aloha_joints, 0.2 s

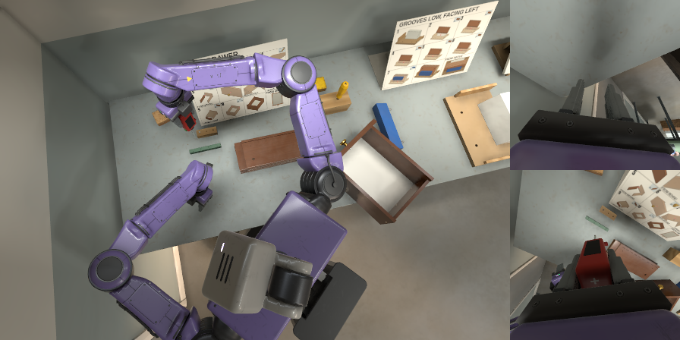R joints 114 40 83 89 65 122 7, 531 -180 1201, 1 0 -100, 0 -100 0, 46. L joints 100 6 69 100 62 110 -30, 381 12 984, -1 37 -93, -100 -7 -2, 40. Torso joints 840. Base. Camera 120 -21 2008, 16 -19 -97, -80 -60 -1
[1.747, 0.108, 1.204, 1.754, 1.084, 1.917, -0.527, 0.42, 1.983, 0.705, 1.456, 1.556, 1.142, 2.127, 0.128, 0.49, 0.840, 0.000, 0.000, 0.000]

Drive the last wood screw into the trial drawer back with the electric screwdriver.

[1.748, 0.107, 1.204, 1.755, 1.083, 1.917, -0.526, 0.42, 1.944, 0.731, 1.453, 1.571, 1.130, 2.087, 0.162, 0.39, 0.840, 0.000, 0.000, 0.000]
